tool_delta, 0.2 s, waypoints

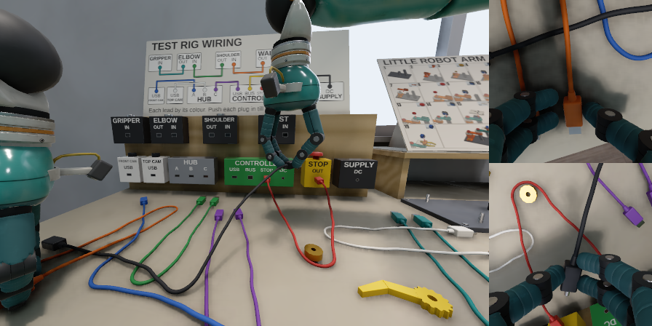R 82 42 292, 7 99 9, -84 0 54, 9, tips 0 -13 145, 12 13 146, -12 12 146. L -246 153 153, -8 99 -8, 83 2 -56, 21, tips 0 20 145, 12 -19 146, -12 -18 146. Base. Head -9 9. Camera 171, 0 16 99, 100 0 0

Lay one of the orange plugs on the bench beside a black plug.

R500500500500500500491t500518492i500487494m500486494 L501500504500500500501t500501500i500499501m500499500 B500500500
